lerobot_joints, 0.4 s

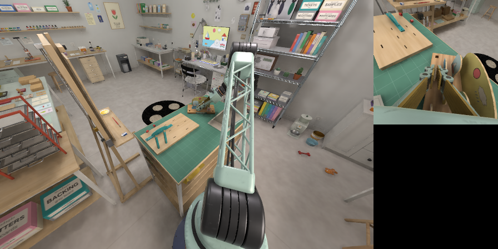R joints 59 64 73 49 67 -133, 697 -650 59, 51 50 -70, 70 -71 0, 8. Torso joints 164. Camera 40 152 770, 53 -52 -67, -70 -72 0
{"j1.pos": 58.8, "j2.pos": 63.9, "j3.pos": 72.8, "j4.pos": 49.0, "j5.pos": 66.7, "j6.pos": -133.3, "grip.pos": 5, "t1.pos": 163.7}

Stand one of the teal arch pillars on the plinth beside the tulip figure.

{"j1.pos": 59.2, "j2.pos": 63.1, "j3.pos": 72.7, "j4.pos": 48.1, "j5.pos": 67.2, "j6.pos": -132.7, "grip.pos": 5, "t1.pos": 163.7}
